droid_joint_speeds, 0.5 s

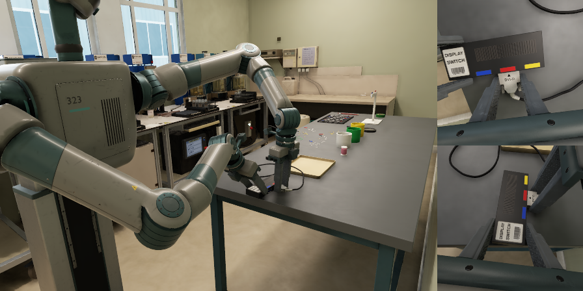R joints 55 -19 -87 90 -142 67 28, 378 422 24, 13 63 -77, 98 -21 0, 59. L joints -53 114 20 115 92 -57 27, 445 489 15, -8 2 -100, 21 98 1, 38. Torso joints 676. Camera 790 -443 465, -53 80 -28, 84 54 -5

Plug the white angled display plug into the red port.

[0.00, 0.00, 0.00, 0.01, -0.02, 0.01, 0.01, 0.31, 0.00, 0.01, 0.00, 0.00, 0.00, 0.00, 0.01, 0.49, 0.000]
